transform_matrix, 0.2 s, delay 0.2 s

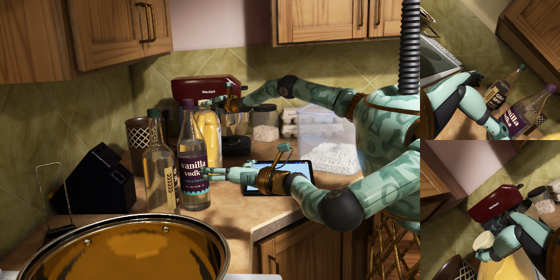R 485 -659 1197, 93 -35 -11, -36 -93 0, 27, tips 13 12 105, 12 68 106, 5 36 62. L 455 -121 1120, 31 -95 0, -95 -31 0, 81, tips 13 31 89, 18 -110 90, 4 -110 91. Camera 514 840 1448, -2 -97 -26, -100 4 -7
right matrix: 0.103 -0.357 0.928 0.485 -0.041 -0.934 -0.355 -0.659 0.994 -0.002 -0.111 1.197; gripper: 0.027; thumb: 0.013 0.012 0.105; index: 0.012 0.068 0.106; middle: 0.005 0.036 0.062
left matrix: 0.000 -0.952 0.306 0.455 0.001 -0.306 -0.952 -0.121 1.000 0.000 0.001 1.120; gripper: 0.081; thumb: 0.013 0.031 0.089; index: 0.018 -0.110 0.090; middle: 0.004 -0.110 0.091

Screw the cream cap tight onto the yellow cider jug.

right matrix: 0.084 -0.568 0.819 0.489 -0.056 -0.823 -0.565 -0.657 0.995 0.001 -0.101 1.198; gripper: 0.011; thumb: 0.013 0.020 0.104; index: 0.014 0.059 0.105; middle: 0.005 0.036 0.060
left matrix: -0.001 -0.952 0.306 0.455 -0.001 -0.306 -0.952 -0.122 1.000 -0.002 -0.001 1.120; thumb: 0.013 0.032 0.089; index: 0.018 -0.110 0.089; middle: 0.004 -0.111 0.092
